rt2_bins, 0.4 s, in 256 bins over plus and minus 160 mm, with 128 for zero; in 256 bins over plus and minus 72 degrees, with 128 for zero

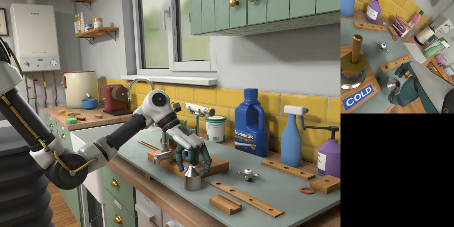R 489 -335 98, 1 0 -100, 40 -92 0, 56, tips 15 11 124, 24 82 126, 6 82 125, -10 41 63, -22 40 57. Base. Camera -68 -944 416, 61 77 -18, 78 -63 -4

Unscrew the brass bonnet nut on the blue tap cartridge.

0 150 147 175 128 128 138 104 128 128 128 128 128 128 128 128 128 128 128 130 128 128 129 128 128 128
